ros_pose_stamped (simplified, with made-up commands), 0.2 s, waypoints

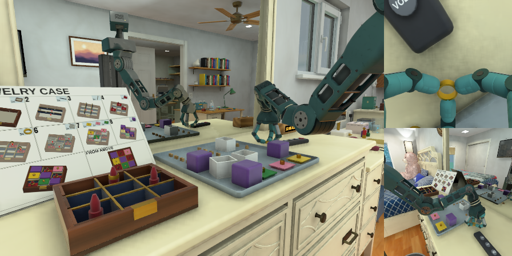R 537 -234 16, 0 0 -100, -31 95 0, 19, tips 0 -19 136, 15 9 136, -15 8 136. Base. Camera -12 586 238, 79 -59 -15, -60 -80 -2
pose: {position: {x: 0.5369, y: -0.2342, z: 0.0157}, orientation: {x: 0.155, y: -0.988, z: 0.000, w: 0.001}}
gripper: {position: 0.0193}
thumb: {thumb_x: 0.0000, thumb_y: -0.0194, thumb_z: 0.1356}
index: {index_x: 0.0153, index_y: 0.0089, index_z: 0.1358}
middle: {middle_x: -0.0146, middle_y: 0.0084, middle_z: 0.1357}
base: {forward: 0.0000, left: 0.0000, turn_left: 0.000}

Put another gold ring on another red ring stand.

pose: {position: {x: 0.5364, y: -0.2101, z: 0.0496}, orientation: {x: 0.173, y: -0.985, z: 0.000, w: -0.008}}
gripper: {position: 0.0043}
thumb: {thumb_x: 0.0000, thumb_y: -0.0184, thumb_z: 0.1356}
index: {index_x: 0.0133, index_y: 0.0069, index_z: 0.1348}
middle: {middle_x: -0.0136, middle_y: 0.0074, middle_z: 0.1347}
base: {forward: 0.0001, left: 0.0000, turn_left: 0.000}
